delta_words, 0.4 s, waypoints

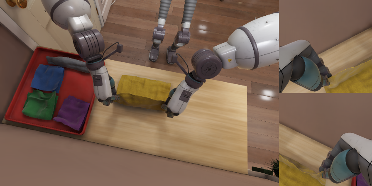R -87 658 182, 26 96 -6, -8 -5 -100, 0, tips 17 53 153, 30 61 154, 4 61 155. L 137 664 142, -21 98 2, 28 4 96, 0, tips 19 -51 153, 30 -62 155, 6 -62 154. Base. Camera 765, 3 96 29, 100 -3 0

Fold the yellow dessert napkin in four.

R right 8 away 31 tipnear 7t509536483i498476489m503488493 L right 8 down 2 away 28 tipnear 6 tipleft 2t507464483i498526488m501511494
